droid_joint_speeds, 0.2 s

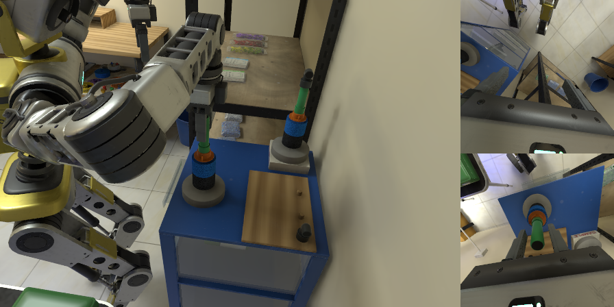R joints 132 55 -108 116 -62 96 -93, 358 -222 198, 0 0 -100, 48 87 0, 44. L joints 143 38 -98 117 -41 94 -102, 270 110 269, 0 0 -100, 0 100 0, 110. Torso joints 373. Base. Camera 208 -746 558, 30 73 -61, 94 -34 6

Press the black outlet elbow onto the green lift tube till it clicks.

[0.14, -0.09, 0.16, -0.28, 0.19, 0.29, -0.09, 0.60, 0.00, 0.00, 0.00, 0.00, 0.00, 0.00, 0.00, 0.00, 0.000, 0.000, 0.000, 0.00]
